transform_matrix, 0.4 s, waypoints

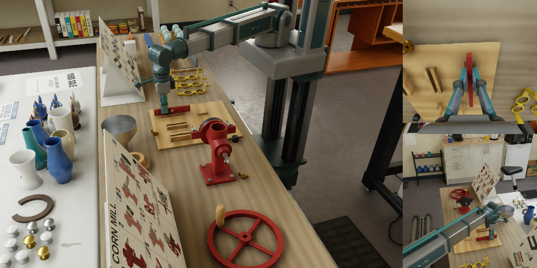R 680 254 35, 0 0 -100, -14 -99 0, 10. Base. Camera 998 1444 771, -30 -76 -58, -93 38 -1
matrix: 0.990 -0.142 0.004 0.680 -0.142 -0.990 -0.001 0.254 0.004 0.000 -1.000 0.035; gripper: 0.010
base: 0.000 0.000 0.000

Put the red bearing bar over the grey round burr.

matrix: 0.990 -0.140 0.003 0.651 -0.140 -0.990 0.004 0.398 0.003 -0.004 -1.000 0.114; gripper: 0.000
